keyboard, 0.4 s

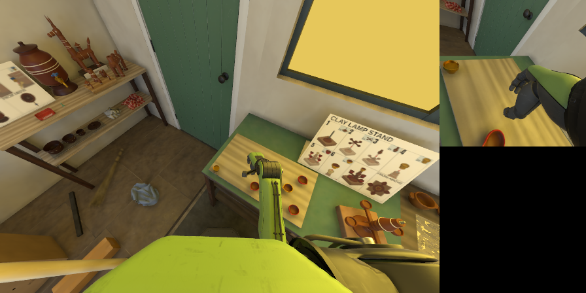R 158 666 330, 1 100 2, -1 -2 100, 44, tips 15 18 125, 24 76 126, 6 77 125, -10 40 66. Base. Camera 1584, 0 83 56, 100 0 0

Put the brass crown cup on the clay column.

> d1 s1 x1 B 0 0 11.5
